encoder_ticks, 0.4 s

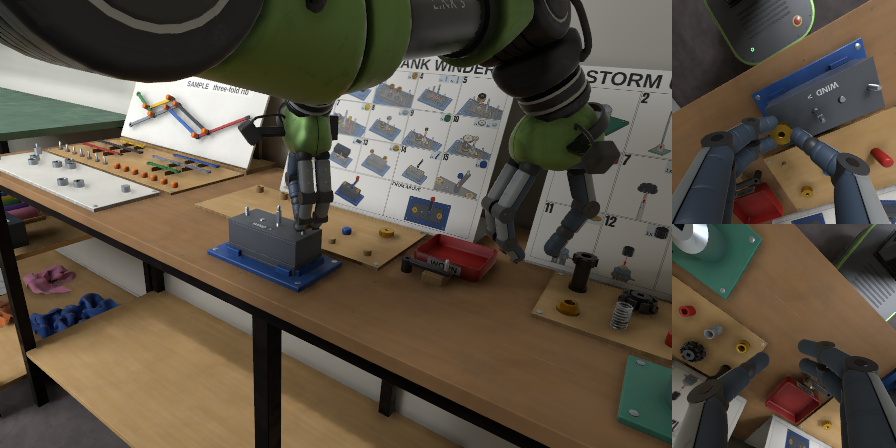R joints 11 -9 105 -25 -64 -139, 450 -335 109, 1 0 -100, -68 73 0, 31, tips 0 -25 145, 12 23 146, -12 23 146. L joints -48 9 81 -37 -100 -78, 406 -55 83, -3 -2 -100, 54 84 -3, 12, tips 0 15 145, 12 -15 146, -12 -14 146. Torso joints 720. Base. Camera -50 -405 302, 78 51 -37, 56 -83 5
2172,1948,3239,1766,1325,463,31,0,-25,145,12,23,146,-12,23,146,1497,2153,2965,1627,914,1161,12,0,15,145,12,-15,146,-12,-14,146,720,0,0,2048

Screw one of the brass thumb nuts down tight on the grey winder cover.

2172,1948,3239,1766,1325,463,31,0,-25,145,12,23,146,-12,23,146,1497,2149,2959,1629,935,1156,0,0,4,141,12,-4,142,-12,-2,141,720,0,0,2048
